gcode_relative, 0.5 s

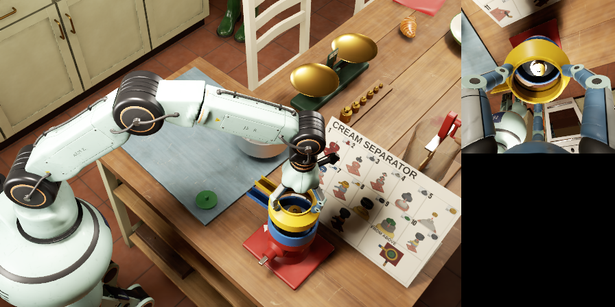R 389 -480 263, 1 0 -100, -80 -61 -1, 87, tips 0 -52 146, 43 25 147, -45 26 147. Base. Camera -224 -810 1303, 46 41 -78, 66 -75 0

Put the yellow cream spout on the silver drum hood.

G91 G1 X-0.4 Y-0.9 Z-6.9 A0.0 B0.0 C0.0 S71.5
M100 (middle) -1.0 -1.0 0.0
